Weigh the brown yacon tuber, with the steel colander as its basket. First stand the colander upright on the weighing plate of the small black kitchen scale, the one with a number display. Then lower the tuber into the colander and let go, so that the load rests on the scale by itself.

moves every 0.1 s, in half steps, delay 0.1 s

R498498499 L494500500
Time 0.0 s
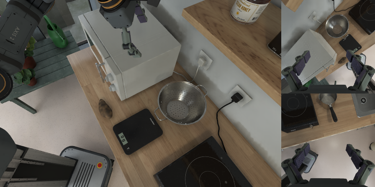C562 R518633162542590508525498403106e430628175 L501582341540590516485523404106e419569372

R498492499 L494494500e500492500
R496478499e502478499 L494480500e498476501
R496460499e502462499 L496460499e491446498
R496444499e502446499 L496444499e487424498
R495438497e502438499 L494436500e489420497
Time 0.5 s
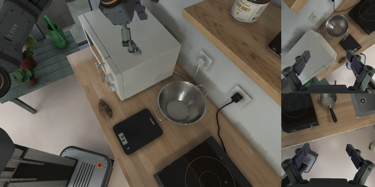C562 R519628162542590508525498403106e430623175 L501577341539591516485523404106e418563372

R495442497e500440500 L494442500e504448501
R497456497e500454500 L496456499e511470501
R498476499 Le509488502
hold
hold
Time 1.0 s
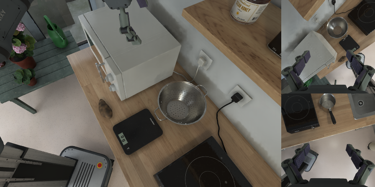C562 R518621162542590508525498403106e430615175 L501570341539591515485523404106e419557372

hold
L491498498
hold
hold
R498498499 L496500499
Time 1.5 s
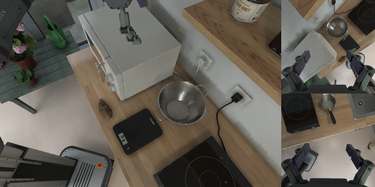C562 R518620162542590508525498403106e430615175 L501569340539591516485523404106e419557372

L502508499498494499500
L512524497493486498500
L525546493488474495500
L538572489481460493500
L547598484474446491500
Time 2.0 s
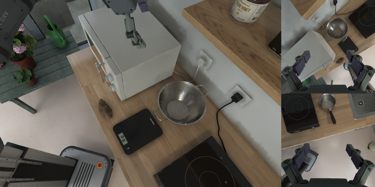C562 R518620162542590508525498403106e430615175 L505575340539591515497518402106e422560372

L553624481468434490500e543580492
L554646476464422490500e538600489
L546666472459414489500e537612483
L535680469457406489500
L522688469457402489500
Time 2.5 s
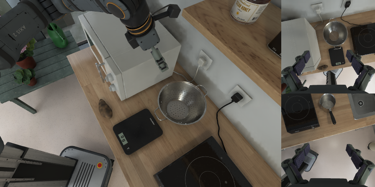C562 R519620162542590508525498403106e430615175 L516604335537592513547494412106e429578369

L506688469457402489500
L493682469460404491500
L480670473464408492500
L470652475467416493500
L467630478473428493500
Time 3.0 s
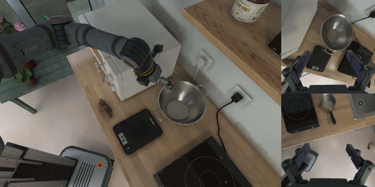C562 R518620162542590508525498403106e430616175 L517636330535593511586473456106e428597365

L466602483478442496500
L471572487484458496500
L479542493491474498500
L488520495
hold
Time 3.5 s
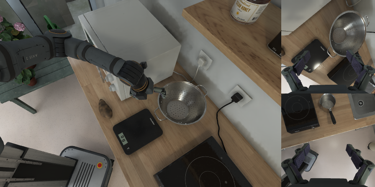C562 R518620162542590508525498403106e430615175 L512654328534594511594467491106e422609361

hold
hold
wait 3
L494494500
L492494500
L492494500
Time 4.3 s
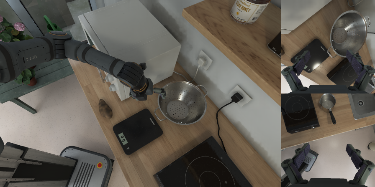C562 R518620162542590508525498403106e430615175 L512654327533594511594468491106e422609361

hold
hold
hold
L506510507500500500492
L518524513500500500476
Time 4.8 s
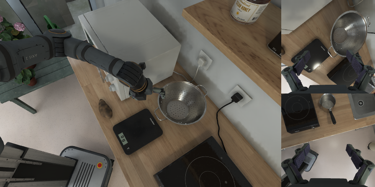C562 R518620162542590508525498403106e430615175 L511654327533594511594468491106e422608362

L534544524
L544560529500500500466
L546570528
L540572524502502499477
L532570516
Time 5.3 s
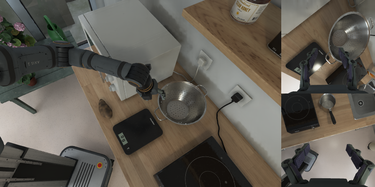C562 R518620162542590508525498403106e430615175 L519664332532594511594468491064e424620352

L526564511501502498482
L519554507
L514544504
L507528502
hold
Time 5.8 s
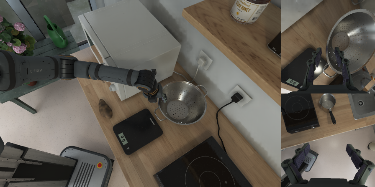C562 R518620162542590508525498403106e430616175 L524676335533594511594468490042e425626345

hold
L498498501500498500460
L498498501500498500460
L498496501500500500460
L498496499500500500463
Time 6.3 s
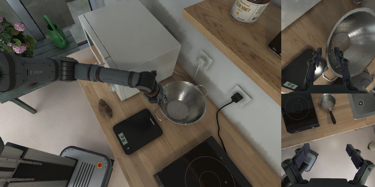C562 R518620162542590508525498403106e430615175 L524677335533594511594468491032e425626344

hold
hold
hold
hold
L498494499
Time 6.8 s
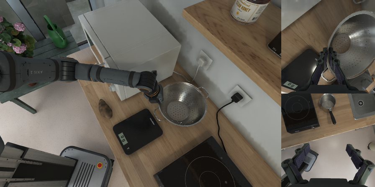C562 R519620162542590508525498403106e430615175 L524677335532594511595469491005e425626344

L496482499
L496468499
L498454499
L498446499
L497442497
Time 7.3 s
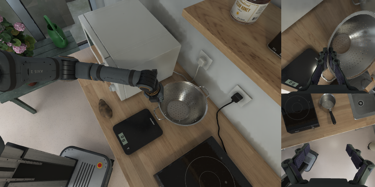C562 R519620162542590508525498403106e430616175 L524673335532594511595469491005e426624346

L497446497
L497460497
hold
L498488499
hold
